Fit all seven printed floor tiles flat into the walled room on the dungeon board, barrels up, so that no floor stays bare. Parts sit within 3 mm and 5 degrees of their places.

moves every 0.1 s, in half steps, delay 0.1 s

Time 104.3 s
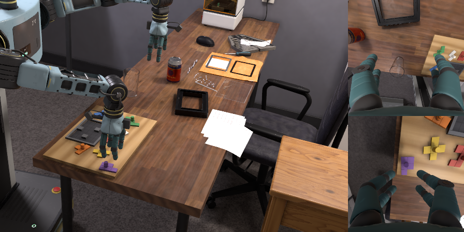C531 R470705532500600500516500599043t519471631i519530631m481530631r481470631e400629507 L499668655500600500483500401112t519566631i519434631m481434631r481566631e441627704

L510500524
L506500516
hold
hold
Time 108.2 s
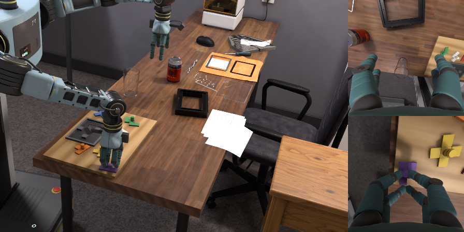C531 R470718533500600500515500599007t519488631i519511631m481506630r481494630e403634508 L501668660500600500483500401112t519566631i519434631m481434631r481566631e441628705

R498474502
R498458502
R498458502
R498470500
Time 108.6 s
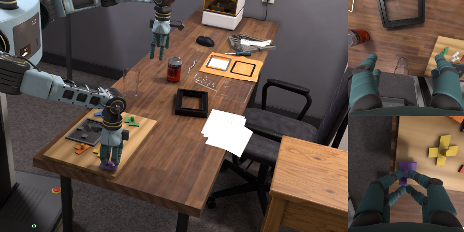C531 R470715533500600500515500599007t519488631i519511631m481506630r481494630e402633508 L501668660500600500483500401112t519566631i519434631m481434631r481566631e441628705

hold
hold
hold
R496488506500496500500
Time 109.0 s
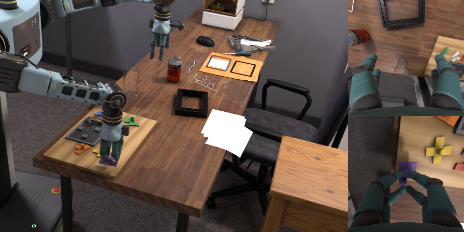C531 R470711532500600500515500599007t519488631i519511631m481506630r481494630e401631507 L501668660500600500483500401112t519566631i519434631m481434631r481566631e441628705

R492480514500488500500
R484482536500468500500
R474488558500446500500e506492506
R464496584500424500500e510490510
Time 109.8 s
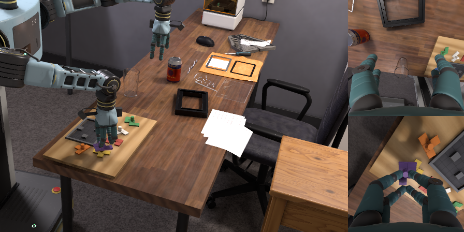C531 R461709552500600499454501589007t519488631i519511631m481506630r481494630e402629509 L501668660500600500483500401112t519566631i519434631m481434631r481566631e441628705

R440500606502396500500e526494526
R444500596502404500500e526494526
R450500582502416500500
R464504558502440502500
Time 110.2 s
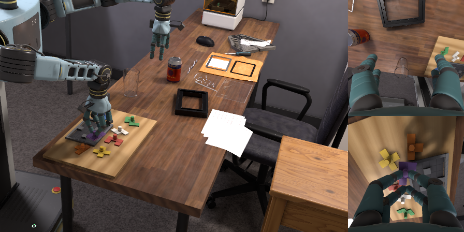C531 R452709569500600499412501548007t519488631i519511631m481506630r481494630e406627513 L501668660500600500483500401112t519566631i519434631m481434631r481566631e441628705

R476514534500464502500
R488522516
R494528506
R496526502
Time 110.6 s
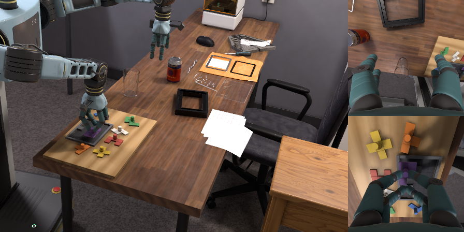C531 R448711575500600499404500528007t519488631i519511631m481506630r481494630e409628516 L501668660500600500483500401112t519566631i519434631m481434631r481566631e441628705

R498520500502500500500
R498512498
R498506498
hold
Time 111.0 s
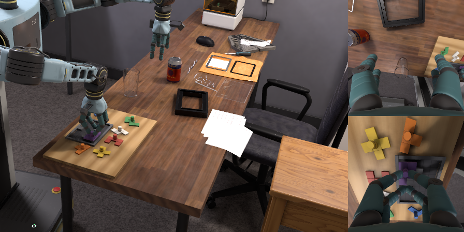C531 R448715575499600500404499528007t519488631i519511631m481506630r481494630e410630516 L501668660500600500483500401112t519566631i519434631m481434631r481566631e441628705

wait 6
R498500498
hold
R498502496
R498504498
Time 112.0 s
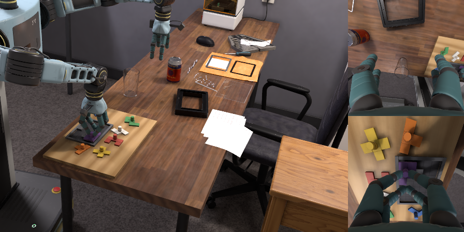C531 R448715575499600500404499528007t519488631i519511631m481506630r481494630e410630516 L501668660500600500483500401112t519566631i519434631m481434631r481566631e441628705

R498508498
R498510500
R498510500
R498510500
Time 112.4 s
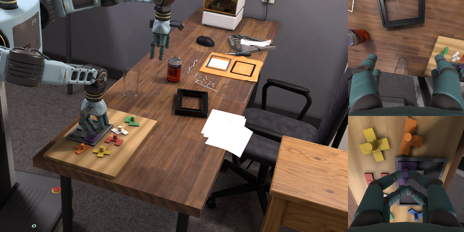C531 R448717575499600500404499528007t519488631i519511631m481506630r481494630e410631516 L501668660500600500483500401112t519566631i519434631m481434631r481566631e441628705

R498508498
R498506498
hold
R498502500
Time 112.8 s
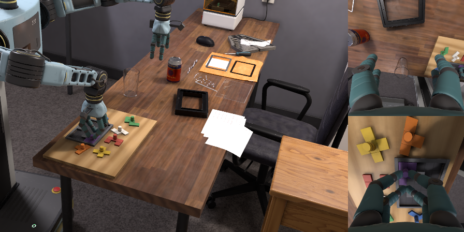C531 R448718575499600500404499528007t519488631i519511631m481506630r481494630e410632516 L501668660500600500483500401112t519566631i519434631m481434631r481566631e441628705

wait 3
Rt500507497i500488495m500492496r500508496
Rt500502499i500496499m500497499r500503499
Rt500499500i500501500m500501500r500499500
Rt500497500i500503500m500503500r500497500
Rt500495500i500505500m500505500r500495500
Rt500490500i500510499m500512500r500488500
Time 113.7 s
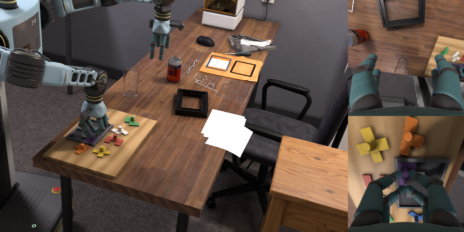C531 R448718575499600500404499528011t519486631i519513632m481508630r481492630e410632516 L501668660500600500483500401112t519566631i519434631m481434631r481566631e441628705

R498498500t500494500i500508499m500512500r500488500
hold
Rt500501500i500501500m500505501r500495501
hold
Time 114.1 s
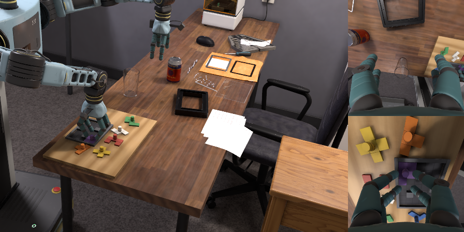C531 R448718575499600500404499528027t519478631i519521631m481519630r481481630e410632516 L501668660500600500483500401112t519566631i519434631m481434631r481566631e441628705

R498496500
R498478500
R498462498e494478500
R502456496e492476498
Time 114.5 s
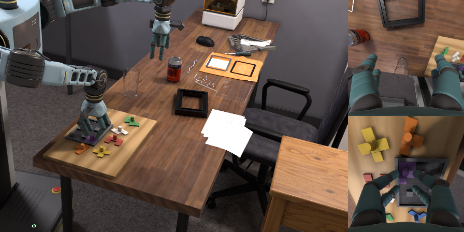C531 R448716575499600500404499528025t519479631i519521631m481521631r481479631e410632516 L501668660500600500483500401112t519566631i519434631m481434631r481566631e441628705

R508464488500502498500
R524478466500506500500
R540490442500510500500
R552498424500512500500
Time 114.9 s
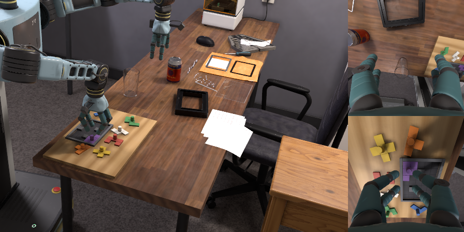C531 R452711570500600500405500531025t519479631i519521631m481521631r481479631e407629513 L501668660500600500483500401112t519566631i519434631m481434631r481566631e441628705

R556500422498514498500
R542502438
R526506462498506500500
R510506482
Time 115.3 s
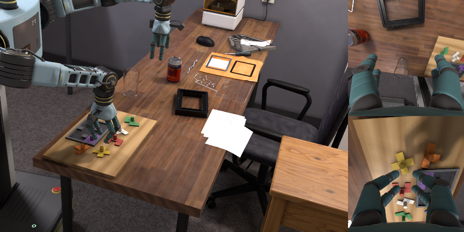C531 R459711560500600500407500536025t519479631i519521631m481521631r481479631e406630511 L501668660500600500483500401112t519566631i519434631m481434631r481566631e441628705

R502504494500502500500
hold
hold
hold
hold
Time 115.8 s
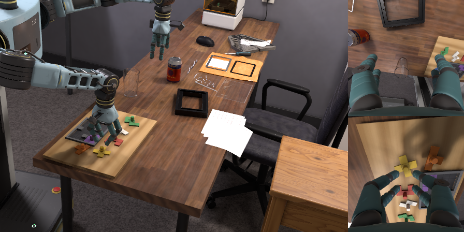C531 R460712558500600500407500537025t519479631i519521631m481521631r481479631e405631511 L501668660500600500483500401112t519566631i519434631m481434631r481566631e441628705

hold
R498508500t500504500i500495500m500494500r500506500
R498518500
R498528500t500505500i500495500m500494500r500506500
R498530502t500505500i500495500m500494500r500506500
R498526502t500504500i500495500m500494500r500506500e510506508
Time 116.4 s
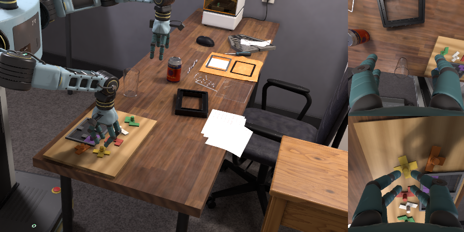C531 R460714558500600500407500537017t519483631i519517631m481516631r481484631e406632511 L501668660500600500483500401112t519566631i519434631m481434631r481566631e441628705

R498518500t500505500i500495500m500494500r500506500
R498510500t500505500i500495500m500494500r500506500
Rt500499500i500500499m500494500r500506500
R498502500t500501499i500498499m500498499r500502499
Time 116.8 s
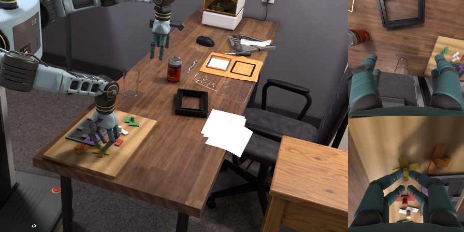C531 R460718559500600500407500537009t519488631i519513631m481509631r481491631e407633512 L501668660500600500483500401112t519566631i519434631m481434631r481566631e441628705

Rt500505498i500492497m500495497r500505497
Rt500509497i500488496m500490495r500510495
Rt500509496i500486494m500488494r500512494
Rt500509497
Rm500490495r500510495
Rt500508497
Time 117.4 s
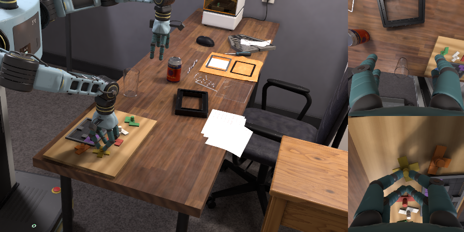C531 R460718559500600500407500537007t519489631i519512631m481506630r481494630e407633512 L501668660500600500483500401112t519566631i519434631m481434631r481566631e441628705

R498498500
R498492500
R498480500
R498466500
R498456500
R498464500
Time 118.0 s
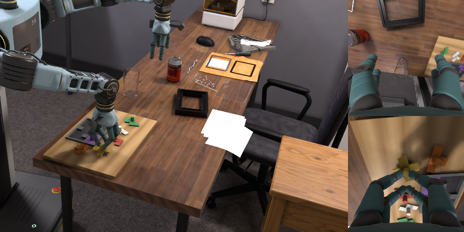C531 R460715559500600500407500537007t519489631i519512631m481506630r481494630e406632512 L501668660500600500483500401112t519566631i519434631m481434631r481566631e441628705

hold
hold
hold
hold
R496490506
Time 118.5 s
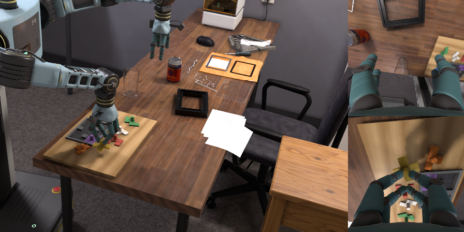C531 R460711559500600500407500537007t519489631i519512631m481506630r481494630e405630511 L501668660500600500483500401112t519566631i519434631m481434631r481566631e441628705

R494482514500502500500
R486482540500506500500
R480488566500512500500e526486530
R472494596500518500500
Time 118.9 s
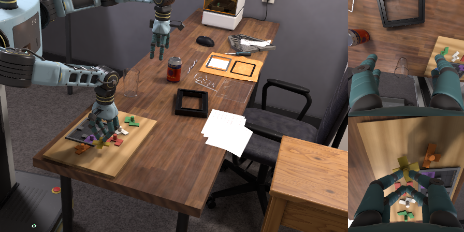C531 R459709561500600500408500538007t519489631i519512631m481506630r481494630e406630512 L501668660500600500483500401112t519566631i519434631m481434631r481566631e441628705

R468496614500520500500
R462498626500522500500
R462500626500522500500e550492572
R464500616500520500500e546492574
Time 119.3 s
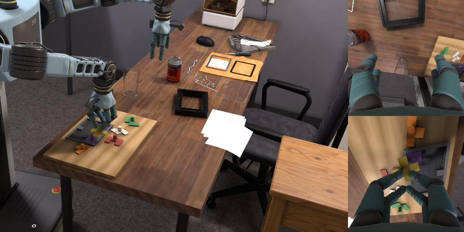C531 R455709578500600499412500548007t519489631i519512631m481506630r481494630e413627520 L501668660500600500483500401112t519566631i519434631m481434631r481566631e441628705

R468500602502518500500e538494568
R476506572502514500500
R484514544
R492522518
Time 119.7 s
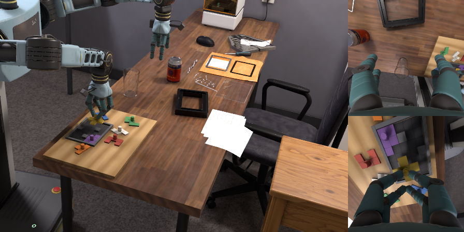C531 R450709596500600499418500557007t519489631i519512631m481506630r481494630e420626532 L501668660500600500483500401112t519566631i519434631m481434631r481566631e441628705

R496528506
R498526500
R498520500
R498512498
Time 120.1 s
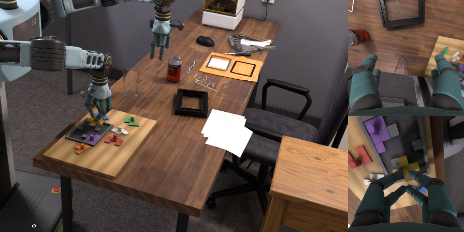C531 R449713599500600500419500559007t519489631i519512631m481506630r481494630e421628534 L501668660500600500483500401112t519566631i519434631m481434631r481566631e441628705

R498506498
R498502498
hold
R498500500
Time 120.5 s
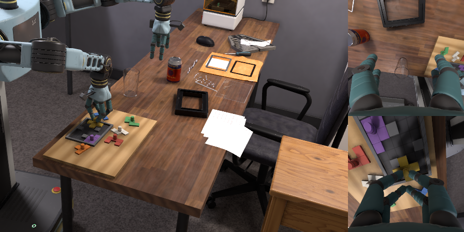C531 R449715598500600500419500559007t519489631i519512631m481506630r481494630e422629534 L501668660500600500483500401112t519566631i519434631m481434631r481566631e441628705

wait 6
R498502500
R498504500
R498506498
R498508498
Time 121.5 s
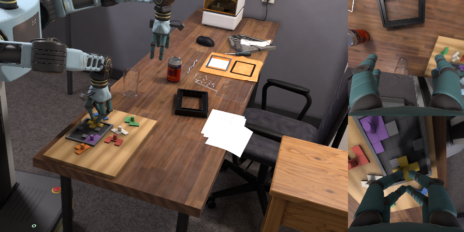C531 R449715599500600500419500559007t519489631i519512631m481506630r481494630e422630534 L501668660500600500483500401112t519566631i519434631m481434631r481566631e441628705

R498510498
R500510498
R500510500
hold
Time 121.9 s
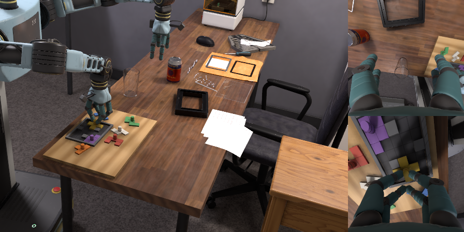C531 R449717598500600500419500559007t519489631i519512631m481506630r481494630e422630534 L501668660500600500483500401112t519566631i519434631m481434631r481566631e441628705

R500506502
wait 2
R498500500
R498498498500502498500
hold
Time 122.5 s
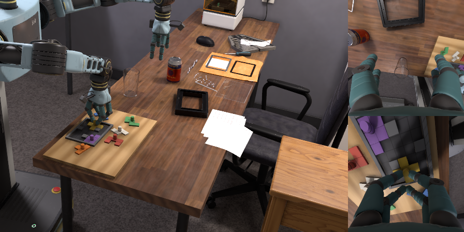C531 R449717598500600500419500559007t519488631i519511630m481506630r481494630e422631534 L501668660500600500483500401112t519566631i519434631m481434631r481566631e441628705

hold
R496500498
hold
R496502500
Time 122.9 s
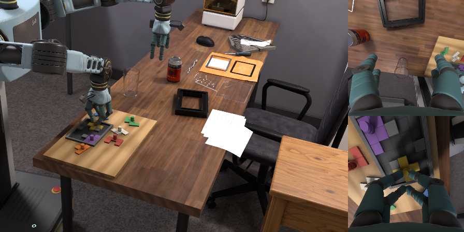C531 R449718598500600499419501559007t519488631i519512631m481506630r481494630e422631534 L501668660500600500483500401112t519566631i519434631m481434631r481566631e441628705

hold
R498504502
R500504502
Ri500488496
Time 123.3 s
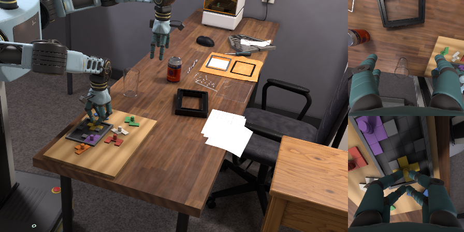C531 R449718598500600499419501559007t519488631i519512631m481506630r481494630e422631534 L501668660500600500483500401112t519566631i519434631m481434631r481566631e441628705

hold
hold
R498502500
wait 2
Rt500504499i500494498m500495498r500505498
Rt500501500i500501500m500501500r500501500
Rt500498500i500502500m500502500r500498500
Rt500496500i500504500m500504500r500496500
Rt500490500i500509500m500512500r500487500
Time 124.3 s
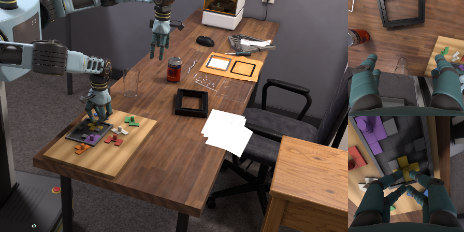C531 R449718598500600499419501559011t519487631i519514631m481508631r481493631e422631535 L501668660500600500483500401112t519566631i519434631m481434631r481566631e441628705

Rt500490500i500509500
R498498498t500495500i500505500m500510501r500490501
Rm500505500r500495500
R498486498t500501500r500497500
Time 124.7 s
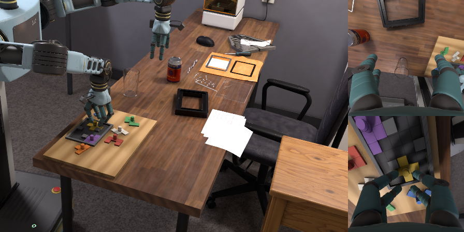C531 R449719599500600499419501559027t519478631i519521631m481518631r481482631e422631535 L501668660500600500483500401112t519566631i519434631m481434631r481566631e441628705

R498466500
R502454500m500501500
R506458504e496480500
R528470512e506490520
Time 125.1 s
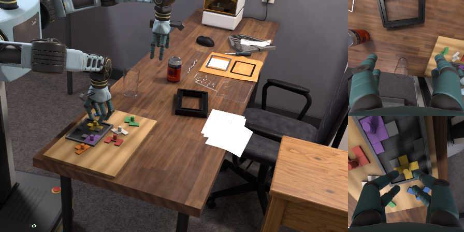C531 R449715598500600500419501559027t519479631i519521631m481520631r481479631e422629534 L501668660500600500483500401112t519566631i519434631m481434631r481566631e441628705

R558484526500498500500e516506538
R594494540500496500500e528524566
R622498552e534536592
R630498558502496500500e532544606
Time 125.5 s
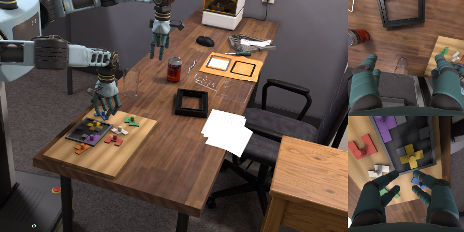C531 R458711602500600499419500559026t519479631i519521631m481521631r481479631e424629539 L501668660500600500483500401112t519566631i519434631m481434631r481566631e441628705

R624498556502496498500e524548610
R598500544502496498500e514542598 L496498498
R564506528500496496500
R534506514
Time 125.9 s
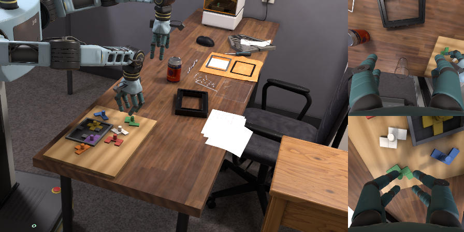C531 R478711611499600500418499557026t519479631i519521631m481521631r481479631e428636556 L501668660500600500483500401112t519566631i519434631m481434631r481566631e441628705

hold
hold
hold
hold
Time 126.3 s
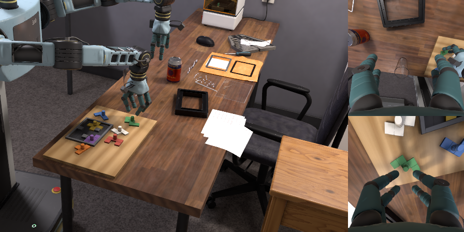C531 R483712613500600500417500556026t519479631i519521631m481521631r481479631e429639562 L501668660500600500483500401112t519566631i519434631m481434631r481566631e441627705

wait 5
R498500496
hold
hold
hold
hold
R496508498t500505500i500494500m500496500r500505500
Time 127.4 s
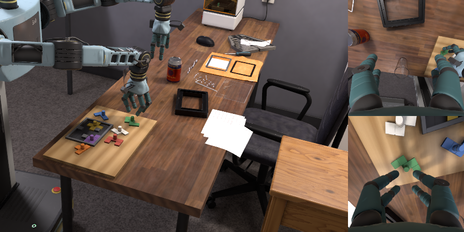C531 R483712613500600500417501556026t519479631i519521631m481521631r481479631e429639561 L501668660500600500483500401112t519566631i519434631m481434631r481566631e441628705

R496518498
R496528498t500505500i500494500m500496500
R498532498t500505500i500494500m500496500r500505500
R498526498t500505500i500494500m500496500r500505500
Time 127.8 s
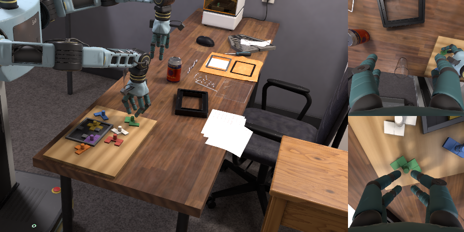C531 R483714613500600499417501556017t519483631i519516631m481517631r481483631e429640561 L501668660500600500483500401112t519566631i519434631m481434631r481566631e441628705

R498518498t500505500i500494500m500496500
Rt500503500i500497500m500496500r500505500
Rt500499500i500499499m500496500r500505500
Rm500496500
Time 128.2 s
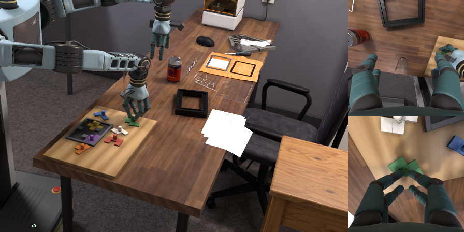C531 R483718613500600500417501556009t519487632i519513632m481513631r481488631e429642562 L501668660500600500483500401112t519566631i519434631m481434631r481566631e441627705

Rm500496500r500505500
Rm500496500r500505500
Rt500501500m500496500
Rt500502499m500499499r500501499
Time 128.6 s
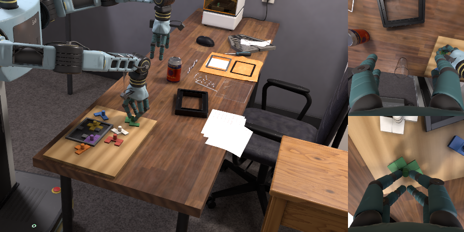C531 R483718613500600500417500556011t519486631i519513631m481509631r481493631e429642562 L501668660500600500483500401112t519566631i519434631m481434631r481566631e441628705

Rt500505498i500493497m500495497r500505497
Rt500508497i500488495m500490495r500510495
Rt500509496i500486494m500488494r500512494
R496490498t500508497i500487495m500489495
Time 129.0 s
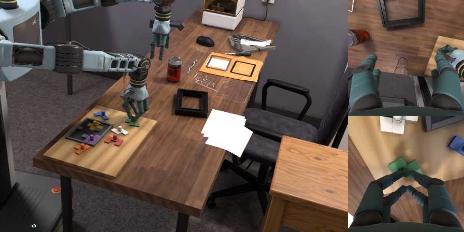C531 R483718612500600500417501556008t519487631i519512631m481507630r481495630e429642562 L501668660500600500483500401112t519566631i519434631m481434631r481566631e441628705

R496480498
R498466498
R498456498
R498464500
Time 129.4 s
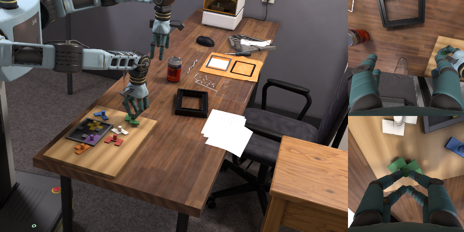C531 R483715612500600499417501556007t519488631i519511631m481507630r481495630e429641561 L501668660500600500483500401112t519566631i519434631m481434631r481566631e441628705

R496478500
hold
R498496498
hold
